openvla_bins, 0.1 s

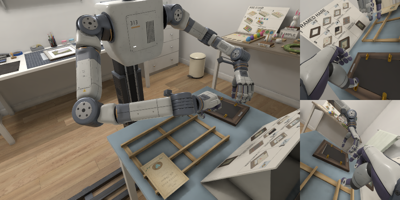R 245 42 713, 41 55 72, 68 -72 17, 35, tips 15 12 124, 15 81 125, 7 43 74, -10 40 66, -21 39 60. L 425 -9 835, -8 94 32, 9 -32 94, 54, tips 15 -12 124, 21 -81 125, 4 -81 126, -12 -82 122, -28 -84 109. Base. Camera 571, -7 -82 -57

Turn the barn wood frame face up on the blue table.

140 125 135 129 127 125 93 128 128 128 128 128 128 128 128 128 128 128 128 128 128 128 135 122 132 121 147 142 142 128 128 128 128 128 128 128 128 128 128 128 128 128 128 128 128 128 128
